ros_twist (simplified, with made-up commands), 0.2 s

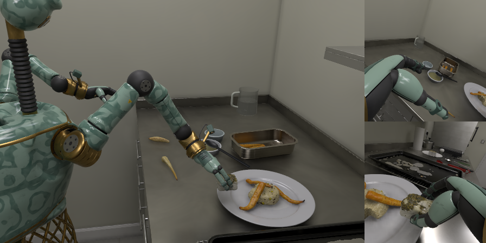R 362 -466 88, 36 -45 -82, -66 -74 12, 35, tips 13 13 105, 18 61 106, 3 62 106. L 353 -35 250, 14 -88 -45, -98 -17 2, 81, tips 13 10 103, 18 -89 104, 3 -89 105. Camera -373 -813 609, 76 53 -38, 57 -82 2

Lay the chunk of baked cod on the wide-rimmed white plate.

right_twist: {linear: {x: 0.052, y: -0.226, z: -0.008}, angular: {x: -0.07, y: 0.02, z: 0.02}}
right_gripper: {position: 0.020}
right_thumb: {thumb_x: 0.000, thumb_y: 0.007, thumb_z: -0.001}
right_index: {index_x: 0.000, index_y: 0.000, index_z: 0.000}
right_middle: {middle_x: 0.000, middle_y: 0.000, middle_z: 0.000}
left_twist: {linear: {x: -0.001, y: -0.002, z: 0.000}, angular: {x: 0.00, y: 0.00, z: 0.00}}
left_gripper: {position: 0.081}
left_thumb: {thumb_x: 0.000, thumb_y: 0.000, thumb_z: 0.000}
left_index: {index_x: 0.000, index_y: 0.000, index_z: 0.000}
left_middle: {middle_x: 0.000, middle_y: 0.000, middle_z: 0.000}
